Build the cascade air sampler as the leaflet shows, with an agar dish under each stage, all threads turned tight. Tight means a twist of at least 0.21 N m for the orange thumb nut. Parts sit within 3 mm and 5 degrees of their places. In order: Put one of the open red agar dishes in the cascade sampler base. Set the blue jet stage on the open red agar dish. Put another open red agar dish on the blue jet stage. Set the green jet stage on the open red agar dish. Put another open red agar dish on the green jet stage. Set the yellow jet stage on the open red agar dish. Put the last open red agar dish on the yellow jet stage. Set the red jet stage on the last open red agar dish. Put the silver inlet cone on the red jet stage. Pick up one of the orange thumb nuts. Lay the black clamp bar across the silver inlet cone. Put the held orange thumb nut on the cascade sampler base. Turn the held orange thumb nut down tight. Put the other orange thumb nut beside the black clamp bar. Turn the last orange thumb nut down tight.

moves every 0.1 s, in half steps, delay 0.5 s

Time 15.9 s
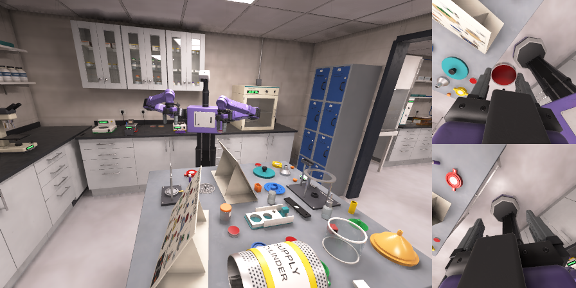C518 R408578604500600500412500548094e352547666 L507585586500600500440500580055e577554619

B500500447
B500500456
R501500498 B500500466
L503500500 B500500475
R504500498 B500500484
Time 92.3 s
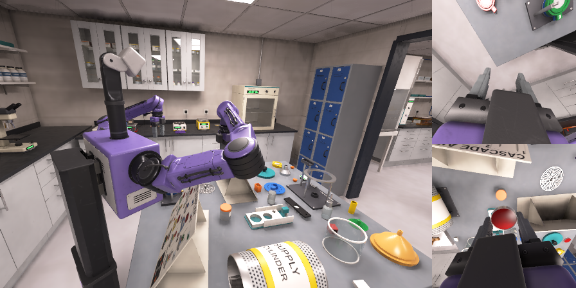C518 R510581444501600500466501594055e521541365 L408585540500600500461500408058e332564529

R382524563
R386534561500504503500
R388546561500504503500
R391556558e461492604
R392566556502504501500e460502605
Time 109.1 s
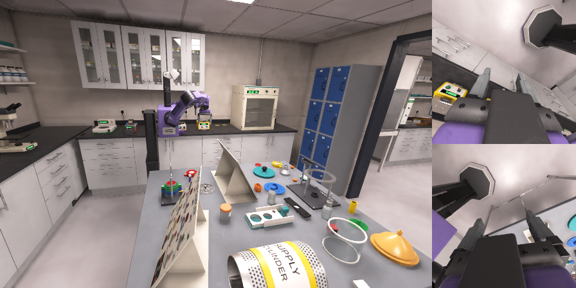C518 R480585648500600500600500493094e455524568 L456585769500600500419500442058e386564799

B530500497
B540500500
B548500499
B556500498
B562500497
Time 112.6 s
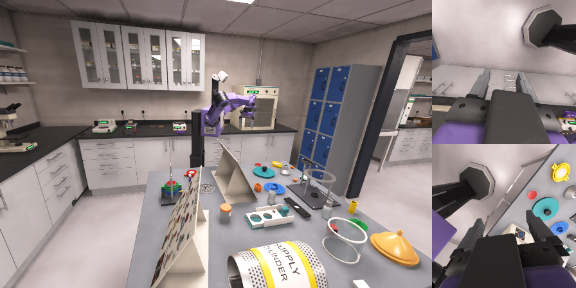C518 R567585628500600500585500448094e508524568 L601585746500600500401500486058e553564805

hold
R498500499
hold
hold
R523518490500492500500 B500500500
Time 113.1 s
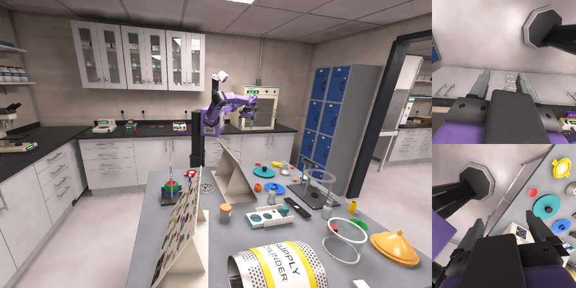C518 R567585628500600500585500447094e508524568 L602585746500600500401500485058e553564805

R547540478500484500500
R573564467500476500500
R589576459500470500500
R596582457500468500500e568548494
R598584457500466500500e569554495
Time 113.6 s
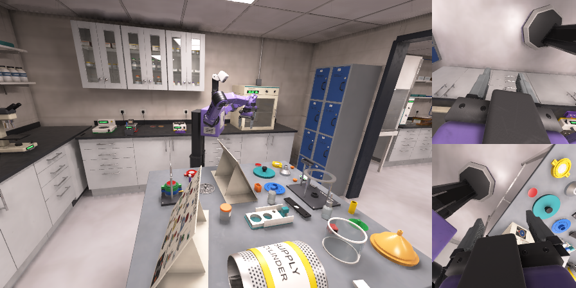C518 R567585628500600500585500447094e508524568 L602585746500600500401500485058e553564805

R597584456500466497500e568556499
R598584457500466497500e565556504
R598584454500466497500e564558508
R600586455500466497500
R600584455500466497500
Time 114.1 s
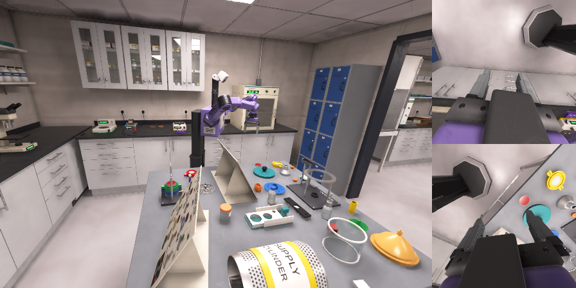C518 R583599621499600500593501464094e522532567 L602585746500600500401500485058e553564805

R600584455500466497500
R600584455500466497500
R598584454500468497500
R600584455500468497500e561578542
R597582456500468497500e561586549
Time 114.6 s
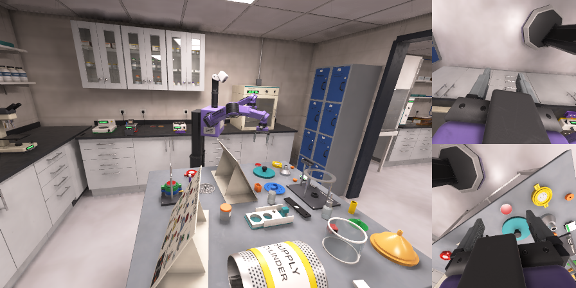C518 R604617612499600500599501488094e536544570 L602585746500600500401500485058e553564805

R588576461500470497500
R574564466500474497500
R555548474500480497500
R538532483500486497500
R522518491
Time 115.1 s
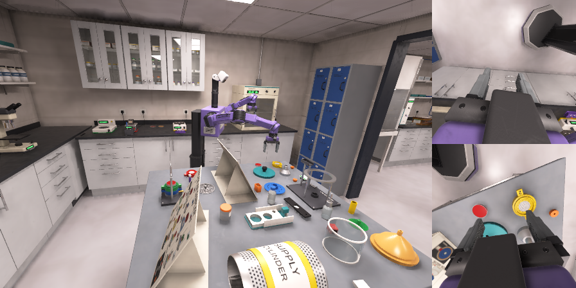C518 R625634603499600500599501512094e549559578 L602585746500600500401500485058e553564805

hold
R504500498
hold
hold
hold
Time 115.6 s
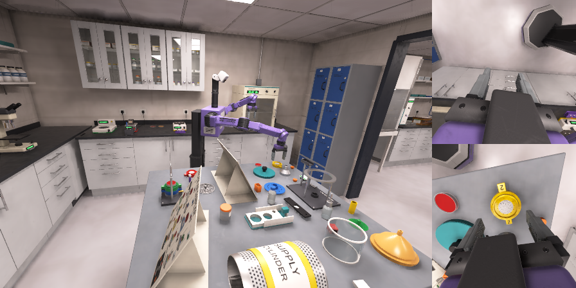C518 R637646597499600500596501528094e557571589 L602585746500600500401500485058e553564805

R497512513
R495524524
R492542527
R495552516
R497552508
R499546502
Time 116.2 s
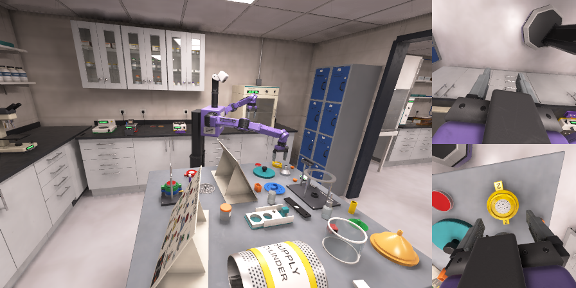C518 R638646597500600500596500528094e557571589 L602585746500600500401500485058e553564805

R500532500
R500524500
R500512500
hold
hold
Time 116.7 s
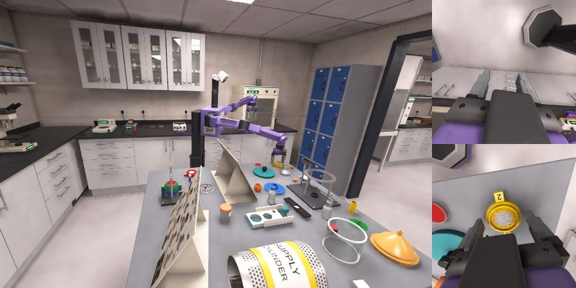C518 R637656600500600500596500528094e558575591 L602585746500600500401500485058e553564805

hold
R500500500500500500481
hold
R500500500
hold
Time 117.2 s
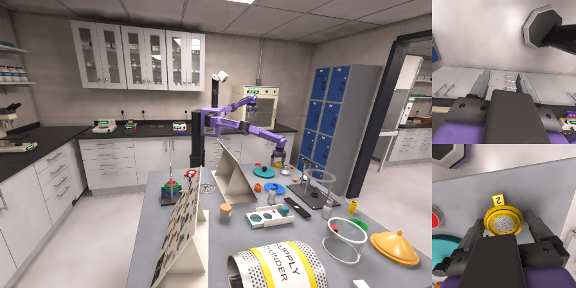C518 R637659601500600500596500528094e558577592 L602585746500600500401500485058e553564805

R500494500500500500494
R498470499
R497440500
R486410502500506500500e479440461
R471392508500512500500e469428449
R449388511500524500500e456418436
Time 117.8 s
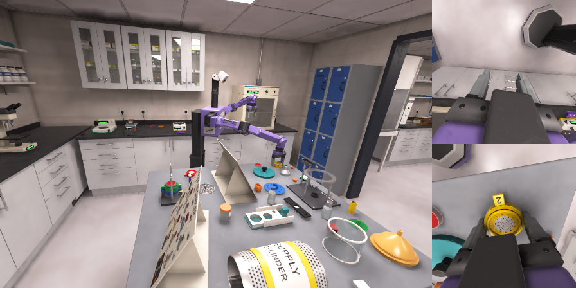C518 R637659601500600500596500528080e558577592 L602585746500600500401500485058e553564805

R432392513502532501500e447418434
R419398517502538501500
R417400517502540501500
R415400519500540503500
R414400517500540503500
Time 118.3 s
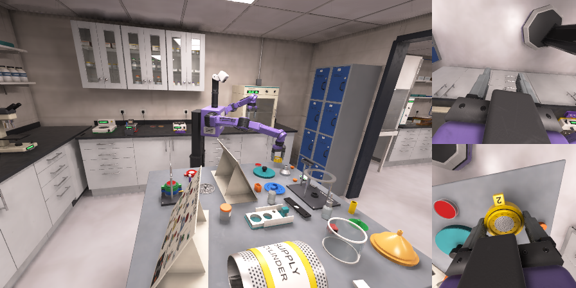C518 R634642601501600499597499523080e554565584 L602585746500600500401500485058e553564805

R413400519500540503500e433434469
R413400519500540503500e432440473
R415400519500542503500
R415400519500542503500
R415400519500542503500
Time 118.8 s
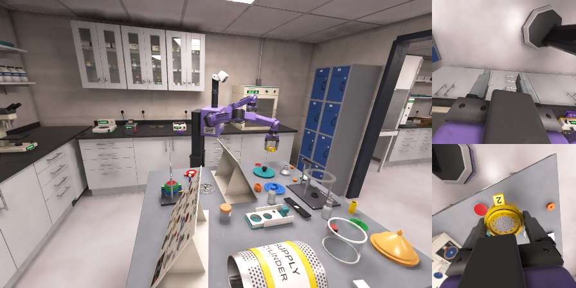C518 R617621605502600500600498495080e541548572 L602585746500600500401500485058e553564805

R415400519500540503500
R422408516500536503500e434458495
R435422513500530503500
R456450509500520503500
hold
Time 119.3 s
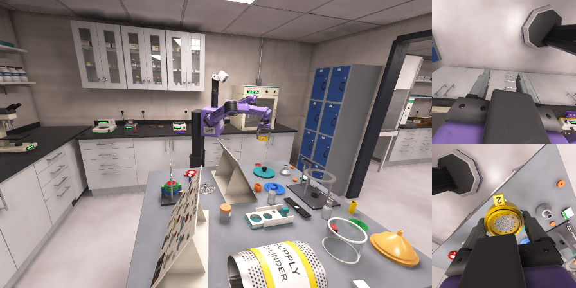C518 R599600608501600500594499466080e525535568 L602585746500600500401500485058e553564805

hold
R500498500500502500500
hold
R500498500
B499500496
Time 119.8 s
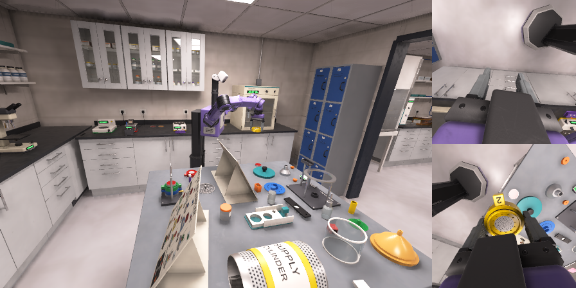C518 R586586611500600500585500448080e515529567 L602585746500600500401500485058e553564805

B496500484
B491500467
R497498498 L498498496 B486501450
R494498495 B483501438
R491498496 B481501431
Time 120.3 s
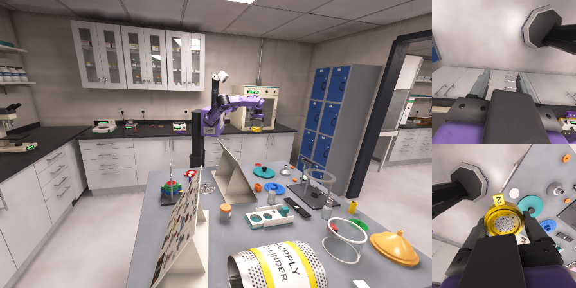C518 R586586611500600500585500447080e514528567 L602585745500600500401500486058e553564804

L497498498 B480501430
B481501433
B484501441
B487501454
B492500470
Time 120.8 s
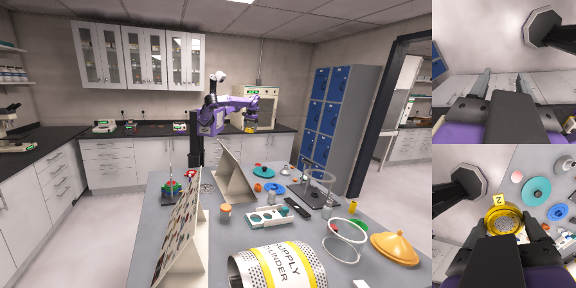C518 R565586596500600500574500433080e486529566 L604585725500600500400500503058e567564793

R504500501 L503502502 B497500486
B506500487
B517500474
B529499454
B538498439
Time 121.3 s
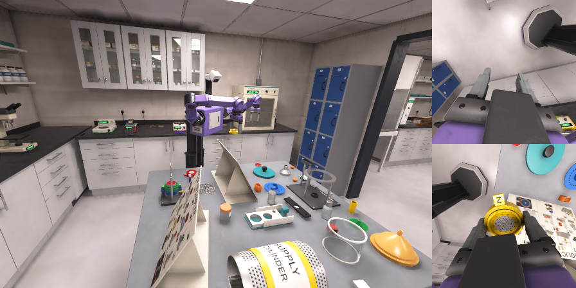C518 R539586585501600500560499420080e456529571 L602585705500600500402500522058e578564778

B544497429
R497502490 L498500489 B546497428
B545497431
B539498439
L498498506 B531498451
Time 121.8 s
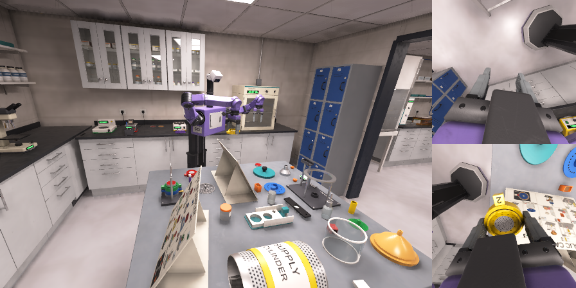C518 R535585574500600499551499414080e451528568 L611585686500600499406500533058e595564760

R498498506 B520499468
L497496508
R501496508 L497496510
hold
hold
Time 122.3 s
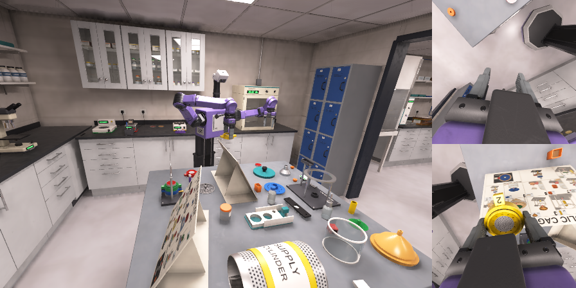C518 R523586548500600500530500405080e440529563 L623586640500600500415499553058e624564717

hold
hold
hold
L499500502
hold
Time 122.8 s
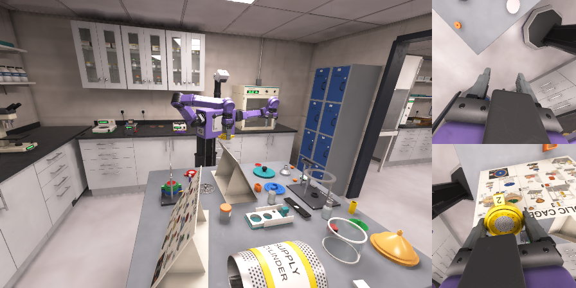C518 R522585547500600499528499404080e439528562 L623585637500600500417500555058e626564713

hold
hold
hold
R479496484
R457490467
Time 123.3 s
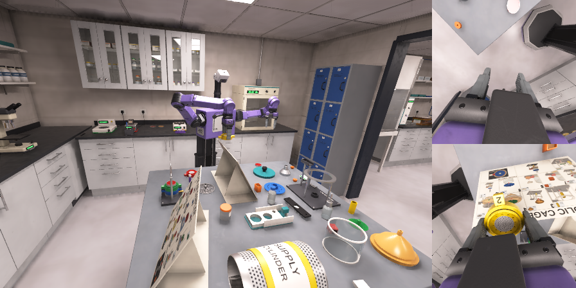C518 R522585547500600500528500404080e439528562 L623585637500600500417500555058e626564713

R433486449
R419484438
R411484432e441536505
R411484432499502502500e445540503
R415484433e452536504
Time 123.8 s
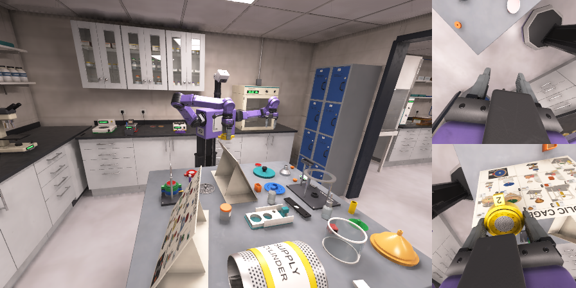C518 R520585545500600500528500404080e437529562 L624585636500600500417500555058e626564713

R420486437500502503500
R417486434
R411488432
R405492427500502500500
R398496422
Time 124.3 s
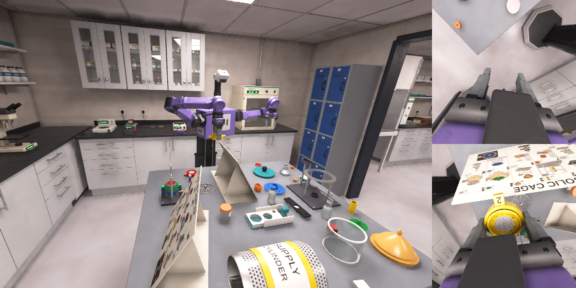C518 R502582531501600500527499404080e425537563 L623585636500600500417500555058e626564713

R396510418e472544501
R398524420
R409538428
R422542438499502502500
R428546445
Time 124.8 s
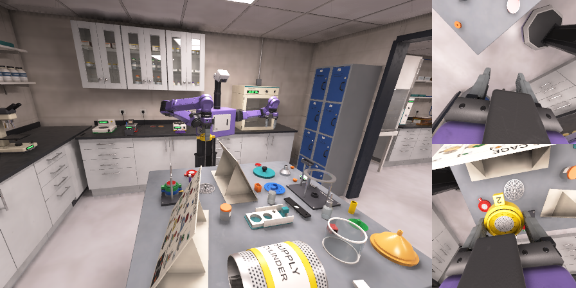C518 R484580516501600500527500404080e417543565 L623585636500600500417500555058e626564713

R430548447
R427554444
R425558443499502502500
R422562441
R424560442
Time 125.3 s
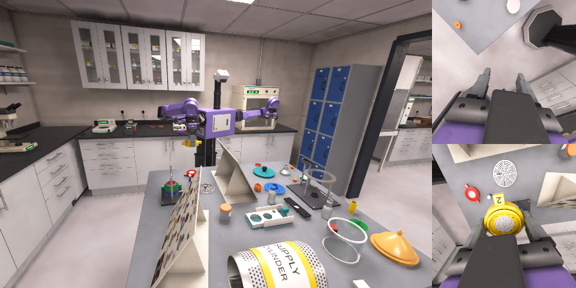C518 R465587501501600501526500403080e413552564 L623585636500600500417500555058e626564713

R432556448
R443546456
R458534466
R471522475
hold
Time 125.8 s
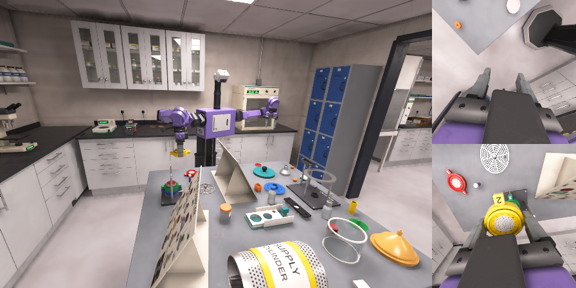C518 R450599489501600501525501403080e412556563 L623585636500600500417500555058e626564713

R494504495
R498500499
hold
hold
hold
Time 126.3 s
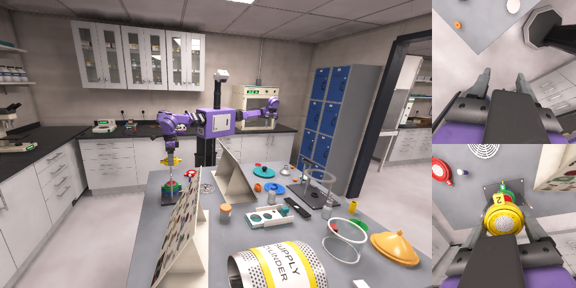C518 R441606482500600500525500403080e414557562 L623585636500600500417500555058e626564713

hold
R501516498
R501538498500502500500
R501572498
R501596498
R500612500500500500500
R499616502e502530491
R499604502
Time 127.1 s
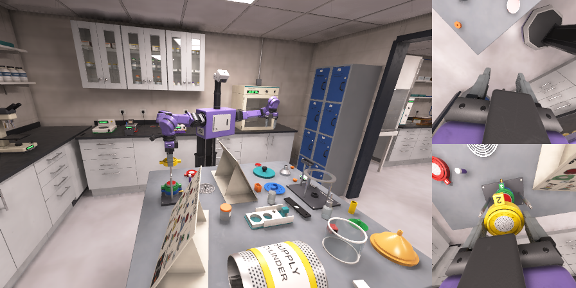C518 R441607482500600500525500403080e414558561 L623585636500600500417500555058e626564713

R499588502
R500560500
R500538500
R500522500
R499514502
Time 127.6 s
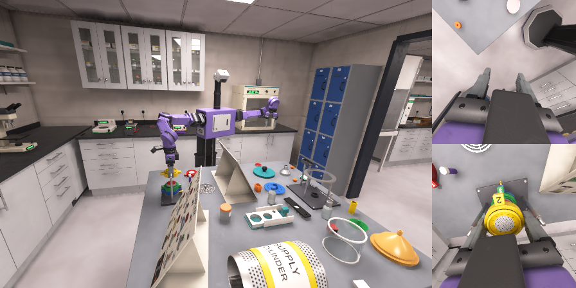C518 R441628482500600501524501403080e415563560 L623585636500600500417500555058e626564713

R499508502
hold
hold
R500502500500500500510
R500502500500500500506
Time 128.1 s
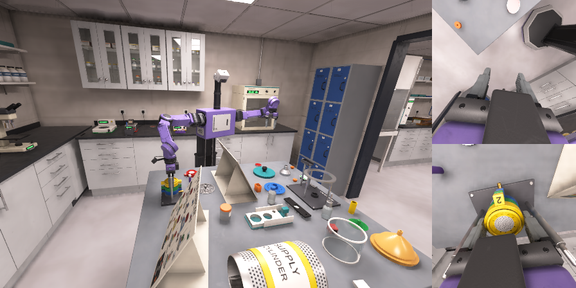C518 R441640482500600500524500403080e416564559 L623585636500600500417500555058e626564713

hold
hold
R502494501
R502468501
R500434500
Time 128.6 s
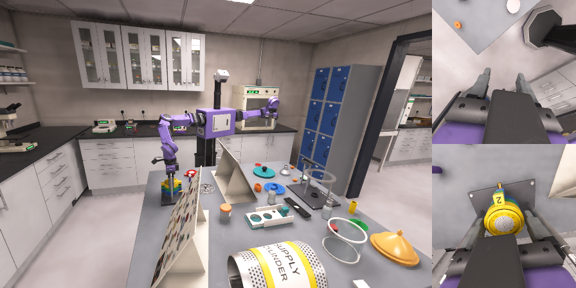C518 R441640482500600500524500403085e416564559 L623585636500600500417500555058e626564713

R501396498
R500376500
R505366504
R511368508
R532386524502496501500
R557408541502492501486
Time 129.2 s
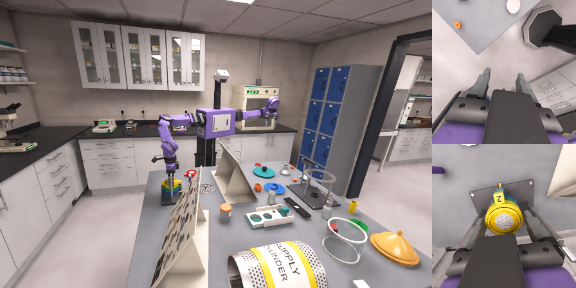C518 R441634482500600500524500403086e414563560 L623585636500600500417500555058e626564713

R581432559502488501500e491494508
R597446571502486501500
R606454578503486500500
R609454581501486498500
R611454582501486498500
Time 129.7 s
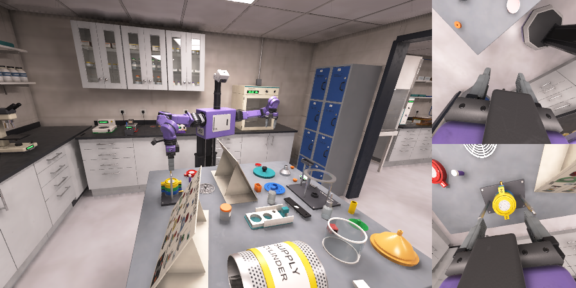C518 R444608484500600500525500403081e413558562 L623585636500600500417500555058e626564713

R611456582501484498500
R611458582503484500500
R611458582503486500500
R611458582503486500500
R610460584501486498500e546446492
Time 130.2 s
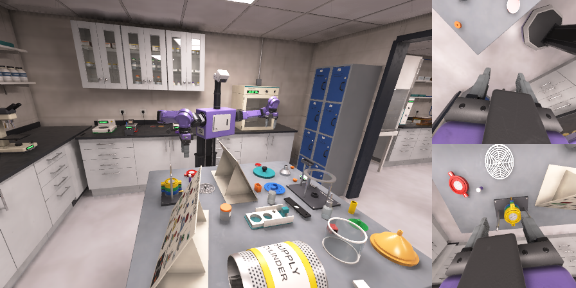C518 R464597499500600500534500406072e412555564 L623585636500600500417500555058e626564713

R610464584501484498500e550448493
R610470586501484498500e556450492
R609474588501486498500e562446494
R611480589501486498500e566448495
R609488591501486498500e571450496
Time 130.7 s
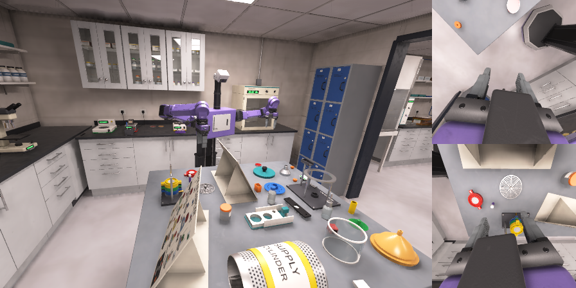C518 R487587516500600500544500410072e419544563 L623585636500600500417500555058e626564713

R610492594501484498500e577454498
R608496595501484498500e581458499
R608500595501486498500e589462502
R608500595501486498500e594464506
R608502595501486498500e598468510
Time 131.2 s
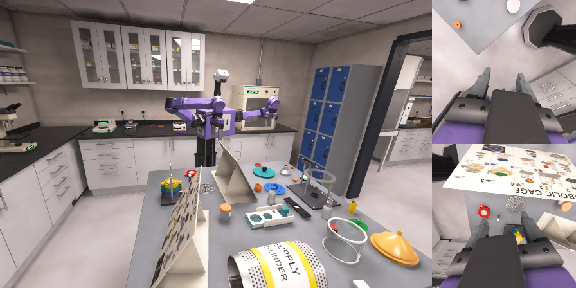C518 R509581534500600500553500415072e432533562 L623585636500600500417500555058e626564713

R608504595501484498500e602472512
R607508594501484498500e603480513
R603518589501484498500e603488516
R598530582501486498500e602498515
R594548574501486498500e599510512
